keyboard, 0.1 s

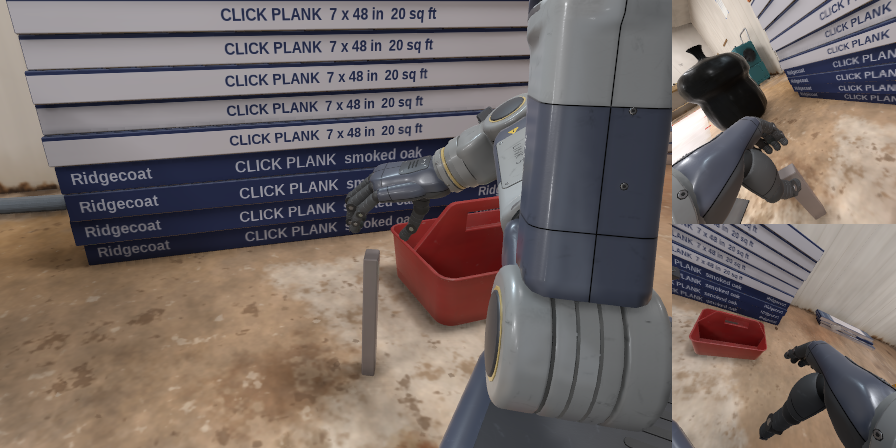R 496 120 452, -14 97 19, 18 -16 97, 96, tips 15 -12 123, 21 106 124, 4 106 125, -13 107 122, -28 104 102. L 68 277 614, -20 94 29, 93 28 -24, 54, tips 15 -12 124, 21 -81 125, 4 -81 125, -13 -82 122, -28 -84 110. Camera 542, 0 41 91, 100 1 0

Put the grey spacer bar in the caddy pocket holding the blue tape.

L> a2 f2 s7 q2 l1 x1
